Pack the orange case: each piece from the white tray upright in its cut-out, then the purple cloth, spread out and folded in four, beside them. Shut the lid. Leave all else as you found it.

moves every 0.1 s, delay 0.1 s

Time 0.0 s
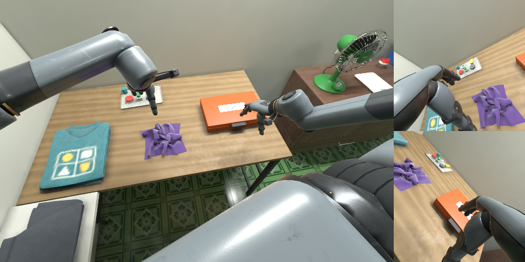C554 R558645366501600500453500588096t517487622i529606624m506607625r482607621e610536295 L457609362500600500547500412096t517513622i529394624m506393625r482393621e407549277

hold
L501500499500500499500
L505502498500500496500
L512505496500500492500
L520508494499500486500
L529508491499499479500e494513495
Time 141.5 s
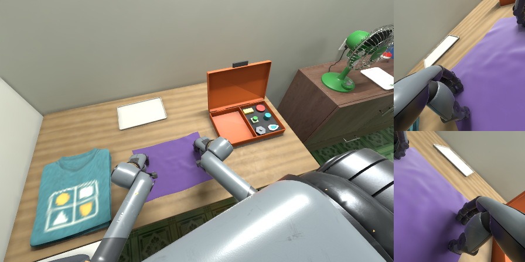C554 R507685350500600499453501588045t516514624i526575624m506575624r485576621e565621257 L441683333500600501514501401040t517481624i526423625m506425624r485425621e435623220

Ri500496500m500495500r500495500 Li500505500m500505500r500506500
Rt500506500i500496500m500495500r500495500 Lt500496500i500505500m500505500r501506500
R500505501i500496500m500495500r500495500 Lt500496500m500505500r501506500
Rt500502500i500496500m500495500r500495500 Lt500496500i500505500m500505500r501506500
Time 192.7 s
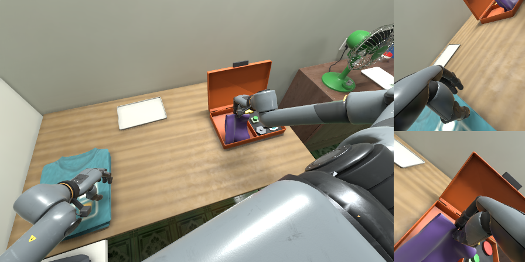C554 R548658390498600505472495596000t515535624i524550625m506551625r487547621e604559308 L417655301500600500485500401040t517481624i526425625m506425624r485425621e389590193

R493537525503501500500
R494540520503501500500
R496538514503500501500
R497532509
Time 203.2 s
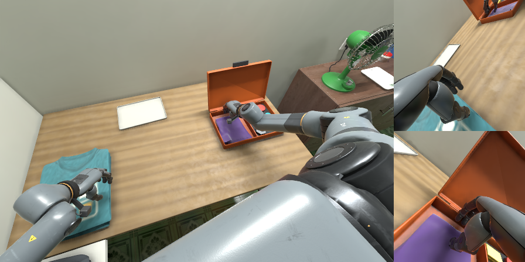C554 R544679406495598520473479594040t517519623i526574624m506576625r485575621e589584313 L417655301500600499485499401040t517481624i526425625m506425624r485425621e389590192

R504470487499500500500
R507468478496500499500m500498499
R510470471494500499500
R510475468494500498500m500499500
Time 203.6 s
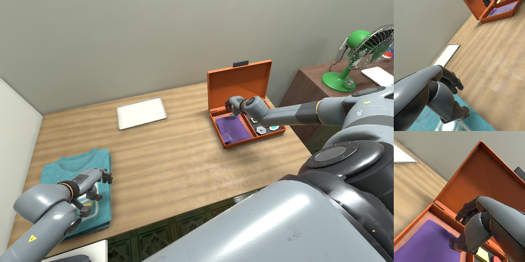C554 R545668402495598519473481594039t517519623i526574624m506575625r485575621e596568315 L417655301500600499485499401040t517481624i526425625m506425624r485425621e389590192

R508480471494500498500
R507485477495500499500
R504492488
R501498496
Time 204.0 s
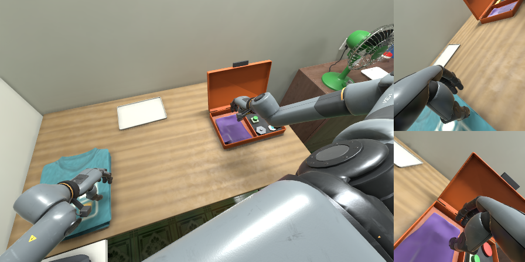C554 R549657388498599510473490596039t517519623i526574624m506574625r485575621e601553312 L417655301500600499485499401040t517481624i526425625m506425624r485425621e389590193

R500500500499499500500
R500500500
R500500500
hold
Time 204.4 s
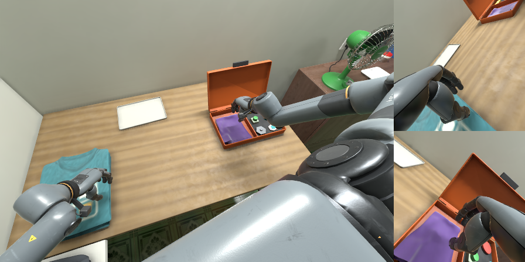C554 R549657387498600509473491596039t517519623i526574624m506574625r485575621e602552311 L417655301500600499485499401040t517481624i526425625m506425624r485425621e389590192

hold
R502489507
R504477514
R504470517499500500500
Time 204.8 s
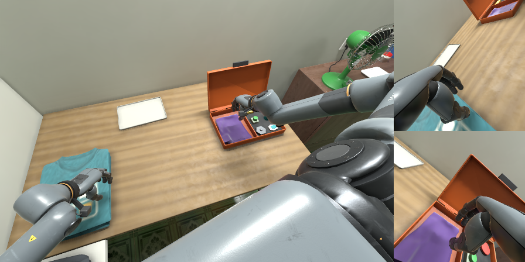C554 R550654389498600508472491596039t517519623i526574624m506574625r485575621e601551311 L417655301500600499485499401040t517481624i526425625m506425624r485425621e389590192

R504469517
R505468518
R506469518
R506469519
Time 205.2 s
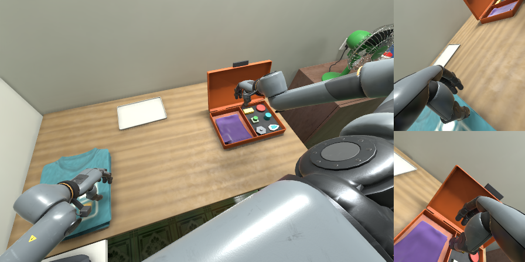C554 R552641396498600507472493596039t517519623i526574624m506574625r485575621e601542311 L417655301500600499485499401040t517481624i526425625m506425624r485425621e389590192

R505469519499501499500
R506467520
R505466520
R506464523
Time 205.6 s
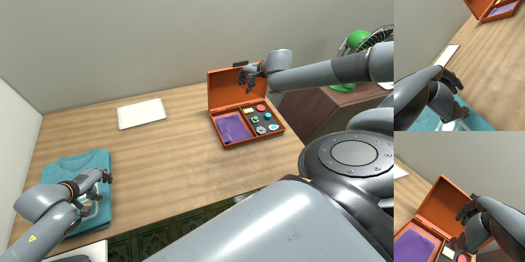C554 R554627404498600505473495596039t517519623i526574624m506574625r485575621e600536311 L417655301500600499485499401040t517481624i526425625m506425624r485425621e389590192

R507465526499500499500
R505468532
R503474537499501499500
R500485541499501499500
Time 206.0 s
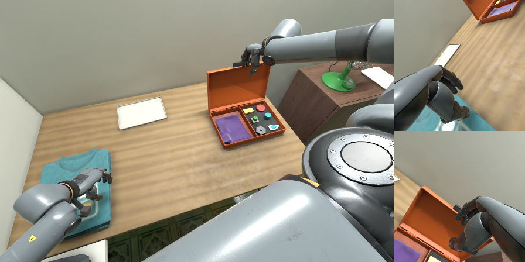C554 R557613416499600503473496596039t517519623i526574624m506574625r485575621e597533314 L417655301500600500485500401040t517481624i526425625m506425624r485425621e389590193

R498494544499500499500e469508531
R497503542499500498500e465513531
R496507537
R497517526500501499500
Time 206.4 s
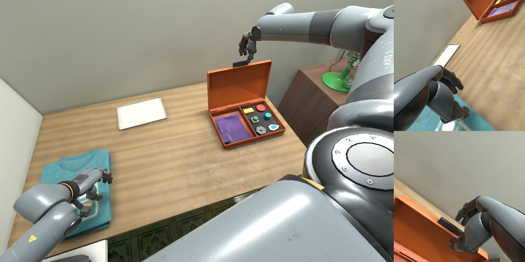C554 R556612434500600501472499596039t517519623i526574624m506574625r485575621e585537326 L417655301500600499485499401040t517481624i526425625m506425624r485425621e389590192

R500522515
R504522500502501500500
R506517488504500501500
R509509477507500501500
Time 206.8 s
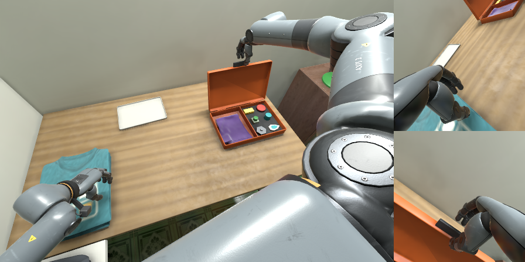C554 R556620438500600502473498596039t517519623i526574624m506574625r485575621e578544331 L417655301500600499485499401040t517481624i526425625m506425624r485425621e390590192

R510503469508500502500
R508500466508499504500
R508501466507499504500
R506502470506499503500
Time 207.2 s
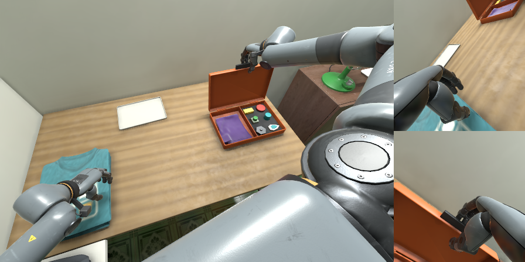C554 R559621428498599513474487596039t517519623i526574624m506574625r485575621e591539321 L417655301500600499485499401040t517481624i526425625m506425624r485425621e389590193

R505503477505500503500r500499500
R505503481505500503500
R506503482505500502500
R506504482504500502500
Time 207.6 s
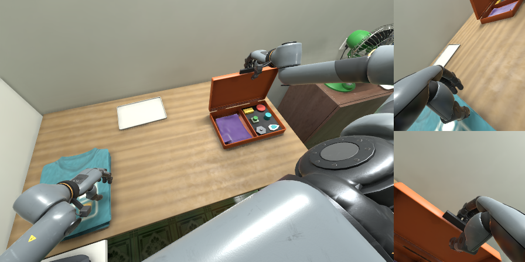C554 R562621417494597524474475593039t517519623i526574624m506574625r485575621e601541311 L417655301500600499485499401040t517481624i526425625m506425624r485425621e389590192

R507504483504500502500
R507504484504500502500
R507505485504500501500
R507505486504500501500e511513483
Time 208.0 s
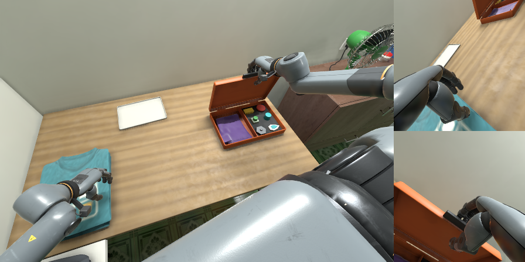C554 R563622411492595531474468591039t517519623i526574624m506574625r485574621e607545303 L417655301500600499485499401040t517481624i526425625m506425624r485425621e389590193

R507505486504501502500e511514481
R507510480506501503500e515528470
R509515470510500503500e517552454
R512519465511500503500
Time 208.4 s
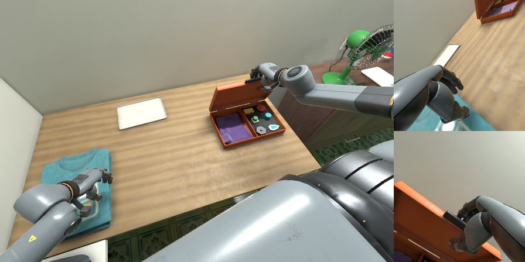C554 R565624403489591540475459588039t517519623i526574624m506574624r485574621e613553294 L417655301500600499485499401040t517481624i526425625m506425624r485425621e390590192

R512521468510500504500
R508523473509500504500
R505525474508500503500m500501500
R504531474507500502500
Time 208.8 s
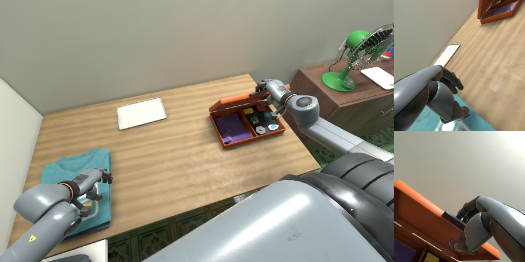C554 R570630390485583554478444580038t517519623i526574624m506573624r485574621e612583268 L417655302500600500485500401040t517481624i526425625m506425624r485425621e389590193

R503537473506499503500m500502501e437564455
R502544474505499503500m500503502e436549467
R499549478503499502500i500500501m500505503e441535479
R496550483502499501500m500508504e450525490 L499501502
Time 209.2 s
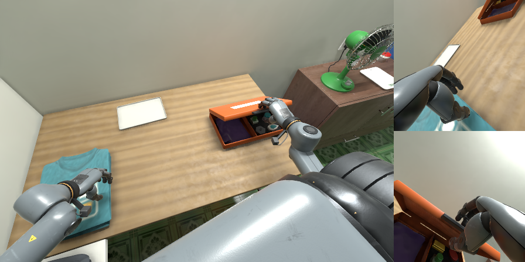C554 R575644378484577562480436574036t517519623i526574624m506568621r485574621e588609248 L417655302500600500485500401040t517481624i526425625m506425624r485425621e389590194

R494549489501498501500m500512505e460518500
R494542495501499502500e471514506
R497530495t500501500m500500499e480508506
R500524493501500501500m500497499e485506506 L501499499
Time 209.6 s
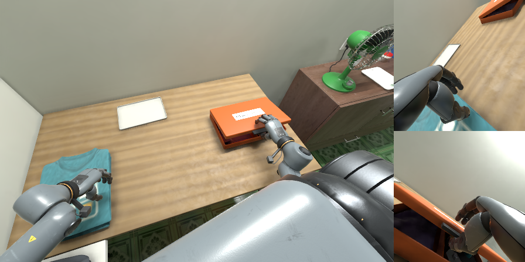C554 R575663371482575563480434573041t517518624i526574625m506578626r485574621e570618244 L417655301500600499485499401040t517481624i526425625m506425624r485425621e390590192

R500520494
R499519498501500500500t500501500
R499517499 L500500502
R500514499t500502500
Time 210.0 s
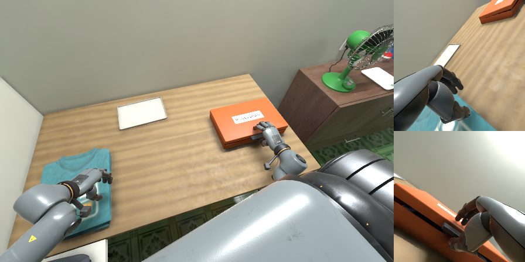C554 R575672371482574564480433572040t517518624i526574625m506575625r485574621e564620248 L417655301500600500485500401040t517481624i526425625m506425624r485425621e389590193

R501510497
R501507492t500501500 L500500498
R503504486i500499499m500496499
R506496483496501499500t500499500i500497499m500494499
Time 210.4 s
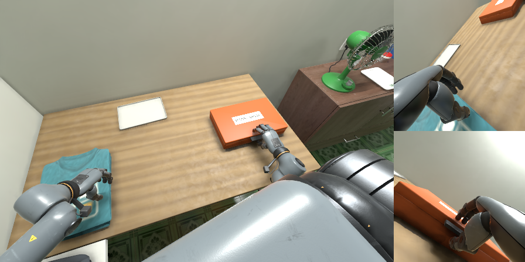C554 R576675369482574565480432571042t517520624i526577625m506579626r485574621e563621249 L417655301500600500485500401040t517481624i526425625m506425624r485425621e390590193

R508485483493501498500i500496499m500493499e524486472
R507470488490500497500m500495499e543477472
R505459495487499497500i500499500m500500499
R502457500487500496500i500501500m500502500
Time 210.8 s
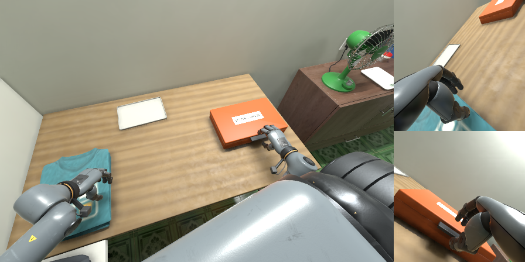C554 R578666362485581556478442578037t517519624i526573624m506572624r485574621e573615238 L417655301500600499485499401040t517481624i526425625m506425624r485425621e389590192

R501462501488500496500
R500475501492500498500
R500490500
R500497500
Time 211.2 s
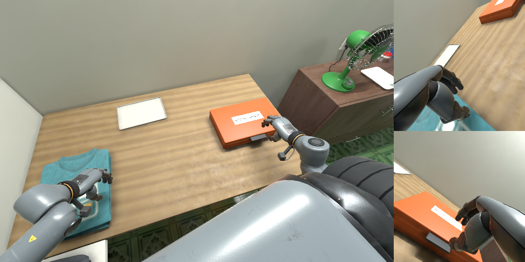C554 R577653362488589544476455586039t517519624i526574624m506574624r485574621e600595238 L417655301500600499485499401040t517481624i526425625m506425624r485425621e389590192

hold
hold
hold
hold
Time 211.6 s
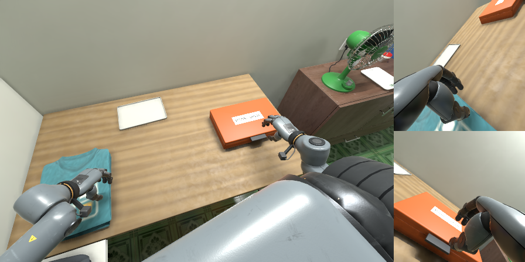C554 R578652362488589544476454586039t517519624i526574624m506574624r485574621e601594239 L417655301500600500485500401040t517481624i526425625m506425624r485425621e389590193

hold
hold
hold
hold
hold
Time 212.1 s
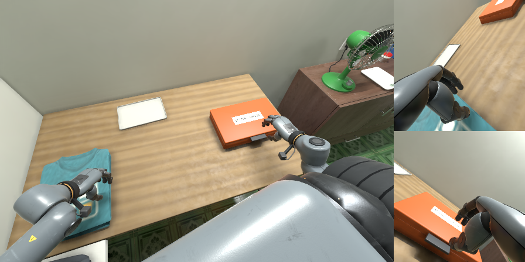C554 R578652362488589544476454586039t517519624i526574624m506574624r485574621e601594239 L417655301500600499485499401040t517481624i526425625m506425624r485425621e389590192

hold
hold
hold
hold
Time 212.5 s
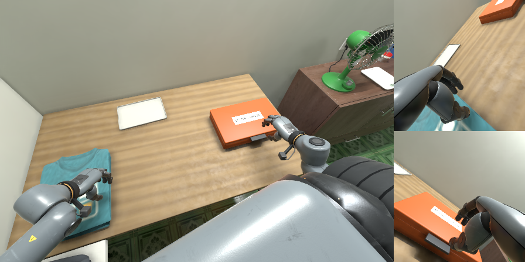C554 R578652362488589544476454586039t517519624i526574624m506574624r485574621e601594239 L417655301500600499485499401040t517481624i526425625m506425624r485425621e389590192

hold
hold
hold
hold
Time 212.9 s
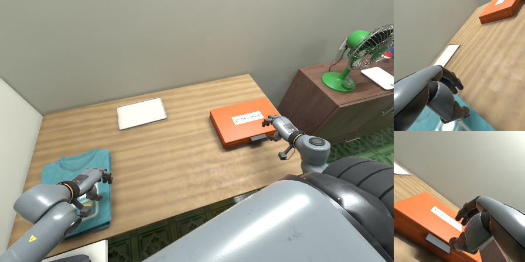C554 R578652362488589544476454586039t517519624i526574624m506574624r485574621e601594239 L417655301500600499485499401040t517481624i526425625m506425624r485425621e389590192

done
